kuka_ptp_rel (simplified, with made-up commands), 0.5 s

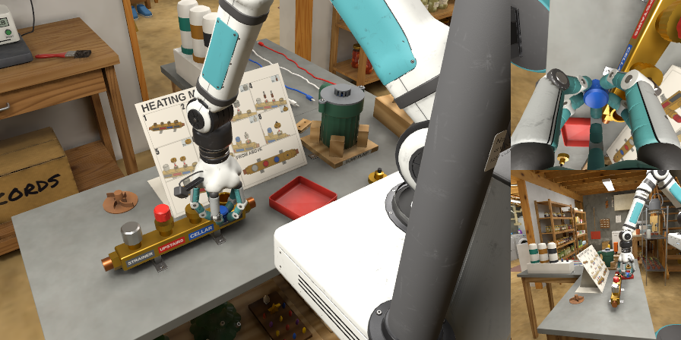R joints -20 34 121 1 25 56, 471 148 116, -1 0 -100, 80 -60 -1, 28, tips 0 -22 146, 22 -8 146, 13 18 146, -12 18 146, -21 -7 146. Torso joints 783. Base. Camera -226 469 783, 70 -41 -59, -53 -85 -4

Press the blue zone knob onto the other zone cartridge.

PTP_REL {A1 -1.16, A2 0.35, A3 -11.01, A4 0.19, A5 10.21, A6 -6.05}
GRIP(13.8)
SET_index({index_x 1.2, index_y 1.3, index_z 0.9})
SET_middle({middle_x 1.6, middle_y -0.7, middle_z -0.1})
SET_little({little_x -1.0, little_y 1.1, little_z 0.7})
